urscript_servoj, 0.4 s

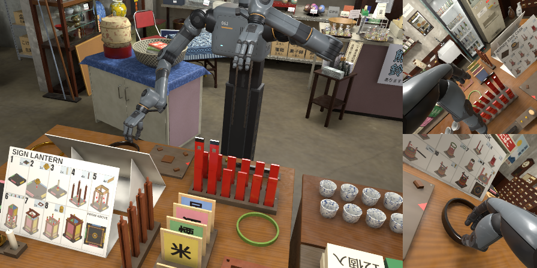R joints 6 42 -34 87 -5 -42 67, 580 -338 55, 15 -4 -99, 95 -26 16, 20, tips 17 28 124, 25 65 125, 6 65 125, -13 40 67. L joints 61 66 -32 125 66 -98 62, 551 168 527, 0 0 -100, -100 0 0, 96, tips 17 13 122, 29 -106 123, 6 -107 125, -18 -107 121. Torso joints 804. Base. Camera 1739 516 938, -79 -34 -51, -41 91 4
servoj([0.0960, 0.7262, -0.5870, 1.5184, -0.0839, -0.7308, 1.1649]) # right
rq_move(202) # right
set_thumb([0.017, 0.028, 0.124]) # right
set_index([0.025, 0.065, 0.125]) # right
set_middle([0.006, 0.065, 0.125]) # right
set_ring([-0.013, 0.040, 0.067]) # right
servoj([1.0707, 1.1551, -0.5520, 2.1811, 1.1572, -1.7146, 1.0761]) # left
rq_move(0) # left
set_thumb([0.017, 0.013, 0.122]) # left
set_index([0.029, -0.106, 0.123]) # left
set_middle([0.006, -0.107, 0.125]) # left
set_ring([-0.018, -0.107, 0.121]) # left
set_torso([0.804])
set_base([0.000, 0.000, 0.0000])

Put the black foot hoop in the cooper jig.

servoj([0.0848, 0.6980, -0.5879, 1.4812, -0.1246, -0.7017, 1.1809]) # right
rq_move(201) # right
set_middle([0.006, 0.064, 0.125]) # right
servoj([1.0706, 1.1548, -0.5523, 2.1802, 1.1570, -1.7143, 1.0755]) # left
